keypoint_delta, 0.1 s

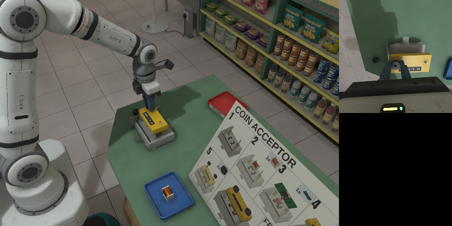R -99 700 776, 0 100 0, 51 0 -86, 25. Base. Camera 807, -3 69 72, 100 4 0

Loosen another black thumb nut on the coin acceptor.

R499500500492501482512500518 B500500500
